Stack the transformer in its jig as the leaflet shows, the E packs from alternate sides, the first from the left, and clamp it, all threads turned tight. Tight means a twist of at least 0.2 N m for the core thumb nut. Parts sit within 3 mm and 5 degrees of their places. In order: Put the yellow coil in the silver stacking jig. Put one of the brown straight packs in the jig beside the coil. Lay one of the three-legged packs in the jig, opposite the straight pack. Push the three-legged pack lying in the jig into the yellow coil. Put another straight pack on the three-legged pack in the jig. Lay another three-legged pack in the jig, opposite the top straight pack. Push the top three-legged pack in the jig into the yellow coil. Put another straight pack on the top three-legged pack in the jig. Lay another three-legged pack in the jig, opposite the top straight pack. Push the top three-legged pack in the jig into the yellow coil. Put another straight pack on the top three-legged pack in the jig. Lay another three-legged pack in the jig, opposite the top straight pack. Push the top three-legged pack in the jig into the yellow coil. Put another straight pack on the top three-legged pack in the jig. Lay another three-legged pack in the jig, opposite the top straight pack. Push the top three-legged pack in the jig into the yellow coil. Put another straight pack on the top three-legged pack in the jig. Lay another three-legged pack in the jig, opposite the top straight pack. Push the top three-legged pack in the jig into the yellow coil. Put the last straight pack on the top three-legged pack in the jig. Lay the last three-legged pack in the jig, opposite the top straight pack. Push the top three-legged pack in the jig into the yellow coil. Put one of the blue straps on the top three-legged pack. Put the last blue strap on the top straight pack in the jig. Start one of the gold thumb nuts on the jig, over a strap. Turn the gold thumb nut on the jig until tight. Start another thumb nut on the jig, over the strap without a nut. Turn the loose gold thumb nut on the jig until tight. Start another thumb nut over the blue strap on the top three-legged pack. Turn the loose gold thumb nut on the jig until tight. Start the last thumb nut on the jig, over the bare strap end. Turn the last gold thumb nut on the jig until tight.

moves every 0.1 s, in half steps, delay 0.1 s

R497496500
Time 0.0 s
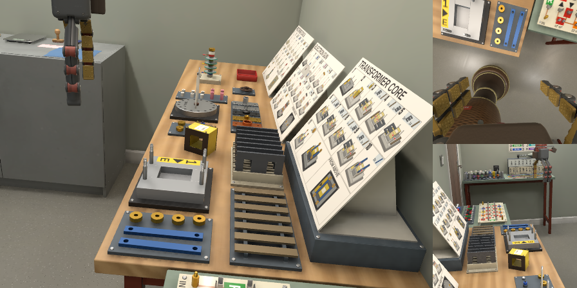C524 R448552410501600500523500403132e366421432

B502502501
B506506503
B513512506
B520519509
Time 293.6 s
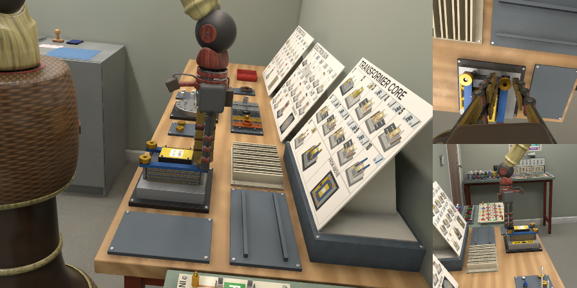C524 R503599452500600500512500401032e439451479

hold
hold
hold
hold
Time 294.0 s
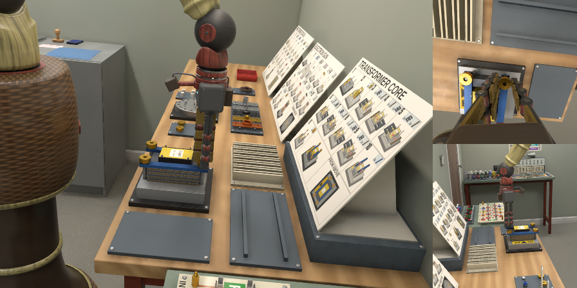C524 R503599452500600500512500401024e439451479

R497496503500508500500
R497496503500548500500
R497496503500592500500
R497496503500616500500
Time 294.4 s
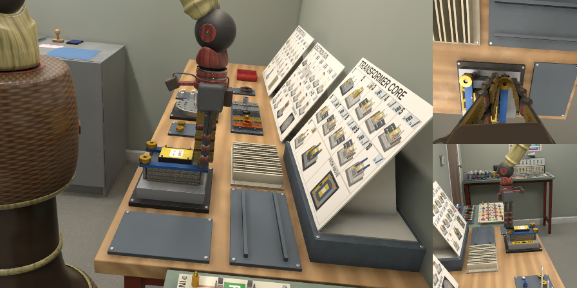C524 R503599451500600500499500400024e439451479

R497496503500622500500
R497496503498622499500
R497496503498622499500
R499496504500624500500
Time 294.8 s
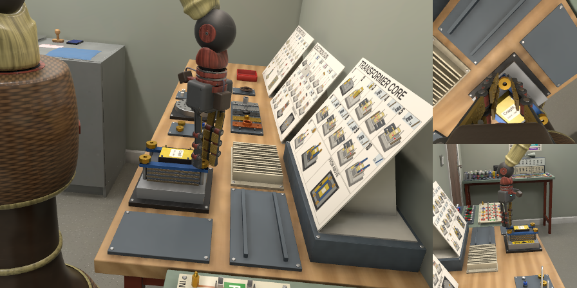C524 R503599451500600500425500434024e439451479

R499496504500624500500
R499496504500622500500
R499496504500622500500
R500496503500622500500
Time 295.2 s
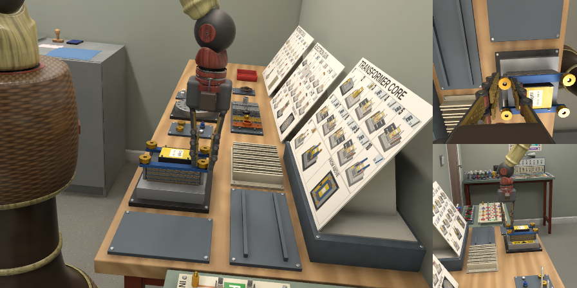C524 R503599451500600500401500516024e439451479

R500496503498622499500
R500496503498622499500
R500496503498624499500
R500496503498624499500
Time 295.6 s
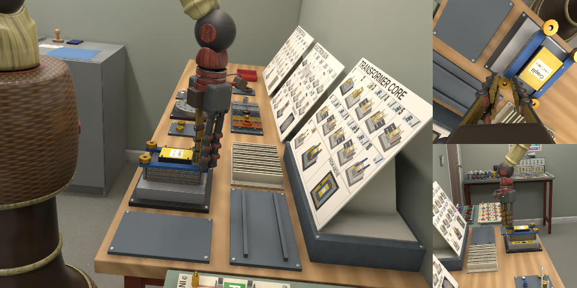C524 R503599452499600500448500585024e439451479

R502496501498614499500
R502496501498574499500
hold
R502496501500506497500
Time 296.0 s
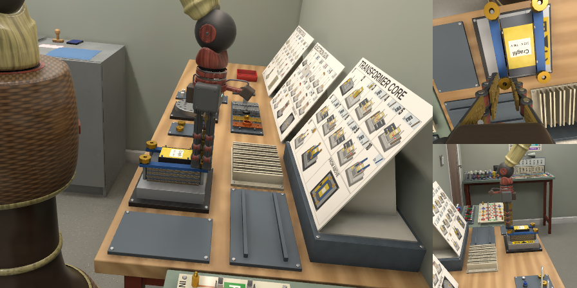C524 R503599452499600500519500598024e439451479

hold
hold
R502496501500500500510
R502496501500500500508
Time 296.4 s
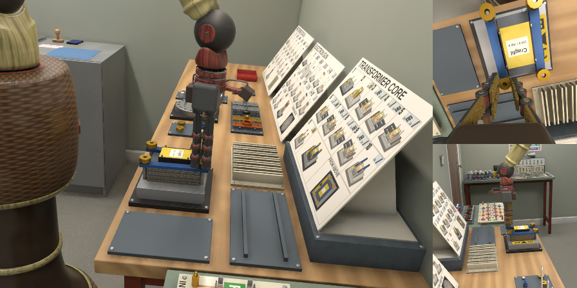C524 R503599452500600500522500598024e439451479

hold
hold
hold
hold
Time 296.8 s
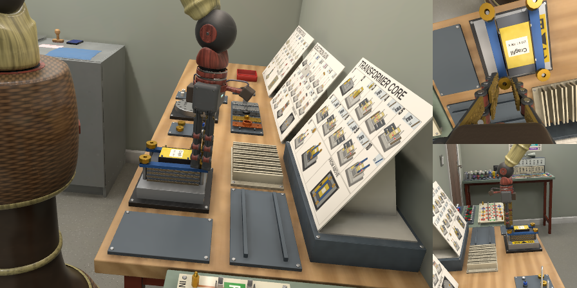C524 R503599452499600500522500598028e439451479

R497494500500496497500
R496488499500478497500
R496480502500454500500
R496484502500424500500
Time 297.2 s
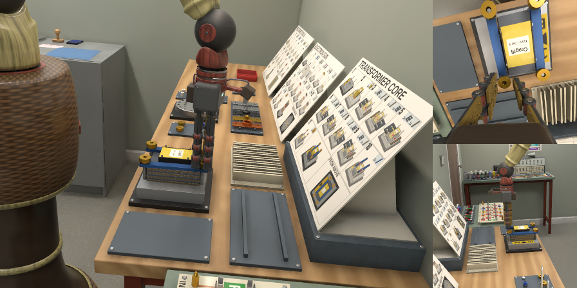C524 R503598452501600500516500599032e438451479

R499492502500402500500
R497498500502394501500
R497496500502392501500
R497496500500392500500
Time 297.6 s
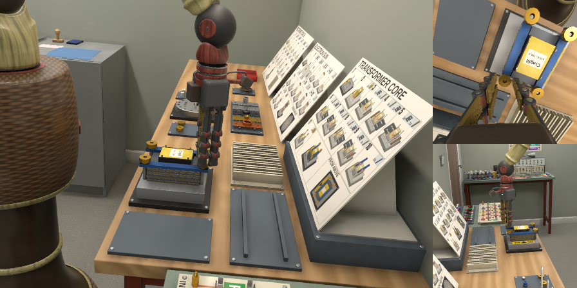C524 R503597452500600500454500589032e438450479

R497496500501390498500
R496496502500390500500
R497496500500392500500
R499496502500392500500
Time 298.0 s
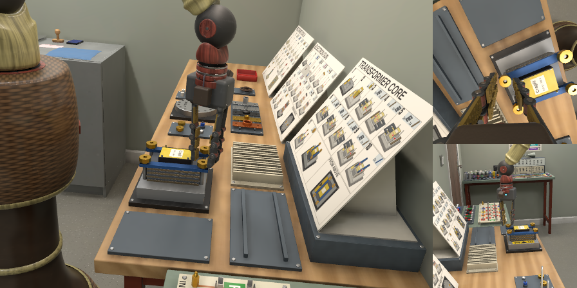C524 R503597452500600500405500530032e438450479

R499496502502392501500
R496498502502390501500
R497498500501390498500
R497496500501392498500
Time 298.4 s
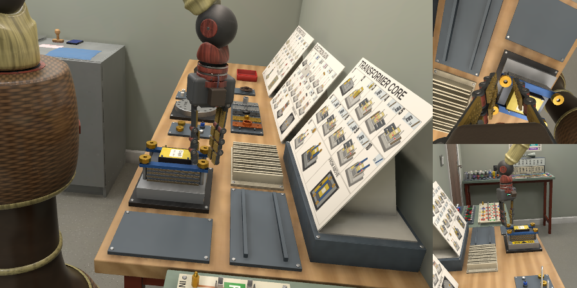C524 R503597452500600500411500454032e438450480

R497496500500392500500
R497498500500392500500
R497500503500396500500
R499504502500418500500
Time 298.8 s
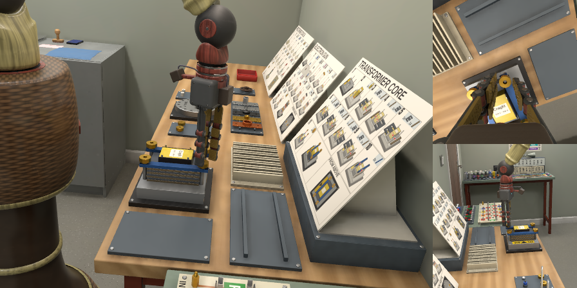C524 R503597452500600500469500405032e438450479

R497510500500446500484
R497508500500474500500
hold
hold
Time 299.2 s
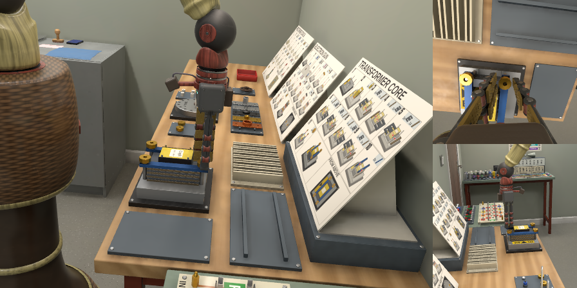C524 R503599452500600500512500401032e439451479

hold
hold
hold
hold
